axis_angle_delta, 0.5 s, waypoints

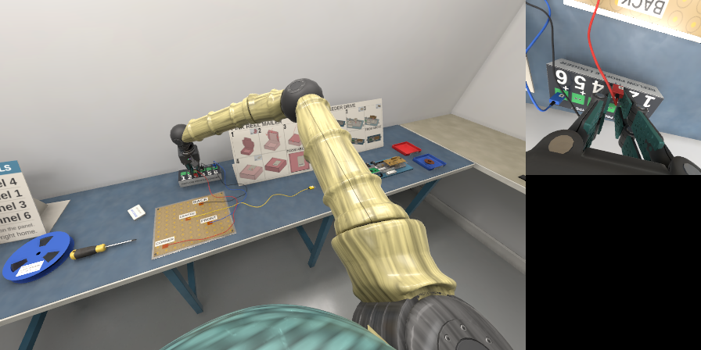R 923 -44 84, 25 -3 -97, 14 99 0, 17. Base. Head -25 41. Camera 126 -36 680, 68 -32 -66, -43 -90 0

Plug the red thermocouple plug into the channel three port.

position: 2.3 -0.4 1.1; rotation: 0.46 -0.89 -0.02 0.2; gripper: 0.7
base: 0.0 0.0 0.0
